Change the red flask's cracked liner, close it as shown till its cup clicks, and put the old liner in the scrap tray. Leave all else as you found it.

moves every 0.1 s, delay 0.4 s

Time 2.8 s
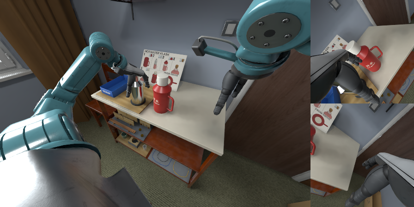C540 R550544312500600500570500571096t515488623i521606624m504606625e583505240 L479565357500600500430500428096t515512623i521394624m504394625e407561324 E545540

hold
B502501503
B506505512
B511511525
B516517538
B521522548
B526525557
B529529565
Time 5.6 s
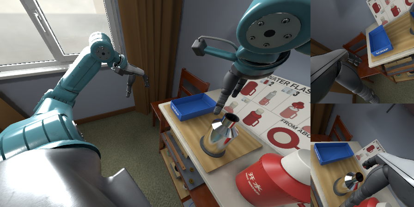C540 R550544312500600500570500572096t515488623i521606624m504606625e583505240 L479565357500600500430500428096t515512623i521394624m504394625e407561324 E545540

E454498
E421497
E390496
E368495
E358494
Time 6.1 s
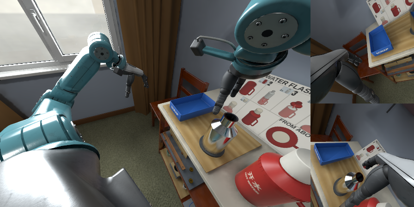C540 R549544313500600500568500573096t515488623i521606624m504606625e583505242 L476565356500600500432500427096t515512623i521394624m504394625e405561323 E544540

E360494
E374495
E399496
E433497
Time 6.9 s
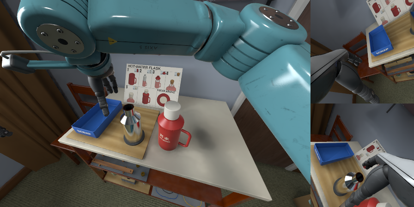C537 R455545314500600500473500596096t515488623i521606624m504606625e533506307 L380566275500600500527500404096t515512623i521394624m504394625e372562196 E485538

hold
hold
hold
Lt500501499i500498499
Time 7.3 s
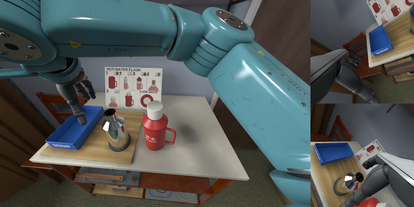C537 R449545310500600500465500594096t515488623i521606624m504606625e527506309 L377566265500600500535500406096t515512623i521394624m504394625e375562186 E480537

Lt500508497i500491496m500495498
Lt499515492i500485492m500486492
Lt501520487i500478485m500483489
Lt500518486m500484488
Lt498511490i500488490
Lt499505494i500494493m500492493
hold
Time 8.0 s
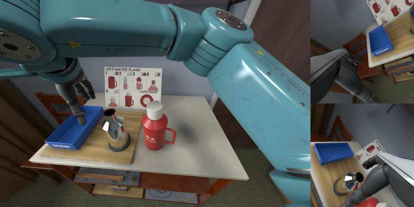C537 R449545310500600500465500594096t515488623i521606624m504606625e527506309 L377566265500600500535500406096t515522619i521386621m504386621e375562186 E480537

Li500499498
hold
Le501507506
Le501512510
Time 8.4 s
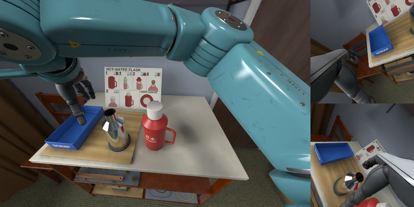C537 R449545310500600500465500594096t515488623i521606624m504606625e527506309 L377566265500600500535500406096t514536607i521371608m504372610e375562186 E480537

R501501501 L501502502
R505501502 L505507511
R510501504500499500500 L510512521
R513503506 L514516529e493483508
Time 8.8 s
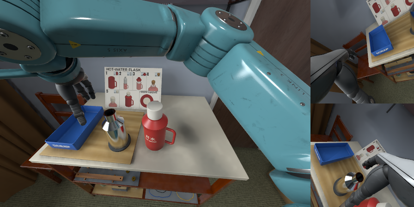C537 R449545310500600500465500594096t515488623i521606624m504606625e527506309 L377566265500600500535500406096t515536606i521370607m504370608e376565188 E480537

R514503507500499500500 L516520533e492481512
R515503507 L517520534e494493522
R516503507500499500500 L518519535e498511535
R517504508 L522517538501500499500e502523544
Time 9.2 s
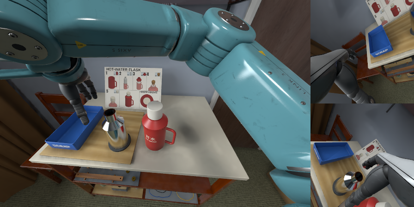C537 R451546311500600500465500594096t515488623i521606624m504606625e531506311 L380569271500600499535500406096t515536606i521370607m504370608e374560190 E480537

R518504509500499500500 L529511539503499496500
R519504510500498500500 L536502538505498493500
R520504509 L541491533507497490500
R520504509 L543483528508496488500
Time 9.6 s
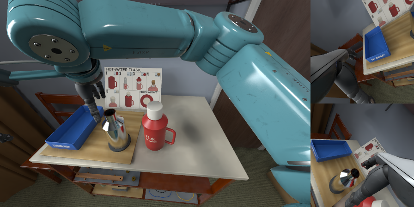C537 R457547314500600500464500593096t515488623i521606624m504606625e536507314 L386577283500600499535499406096t515536606i521370607m504370608e372560199 E480537

R520504509500499499500 L544479525508496487500
R520504509500498499500 L545478524508497487500
R521504510 L544478524508497487500
R521504510499499500500 L544478524508496487500
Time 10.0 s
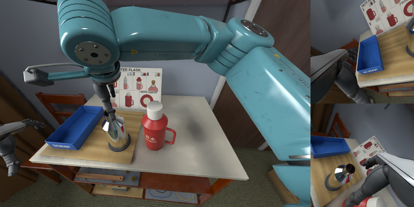C537 R465549318500600500462499592096t515488623i521606624m504606625e544509317 L400578299509599505538501407096t515536606i521370607m504370608e376569219 E480537

R520504509499499500500 L545479523508496488500
R520504509500498500500 L546480522508496488500
R520504509 L549484519508496487500
R521504509500499500500 L551488516509496486500
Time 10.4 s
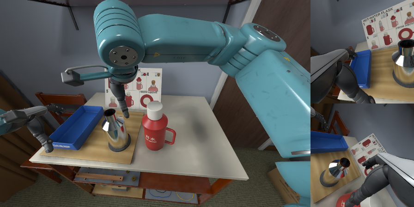C537 R473551322500600501460500592096t515488623i521606624m504606625e554511319 L419569310527595518543505410096t515536606i521370607m504370608e383573236 E480537

R520504510500499500500 L552494510510496485500
R520504510500498500500 L552502504510495484500
R520504509 L551511496510495483500
R520504509500499500500 L548519489510495483500e528537489
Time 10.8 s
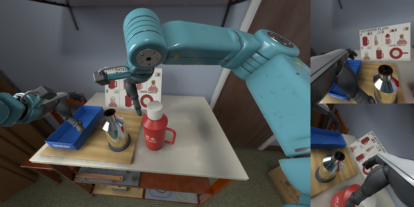C537 R482552326500600500458500591096t515488623i521606624m504606625e564514320 L439560320541586530550506413096t515536606i521370607m504370608e394574251 E480537

R518504508500499500500 L544526482510496484500e526542476
R516503508 L540533478509496485500e529548462
R514502506500499500500 L536539479509496485500e528547449
R510502504 L532544484509496485500e522540443
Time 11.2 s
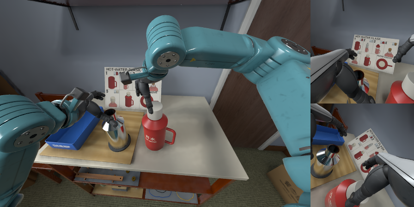C537 R490554330500600500456500590096t515488623i521606624m504606625e573517319 L462560323556570544557506418096t515536606i521370607m504370608e407584256 E480537

R505502503 L526546493508496487500e516529445
L520545500507496489500e514520453
R500500500 L514536504505497491500
L509527504504499494500
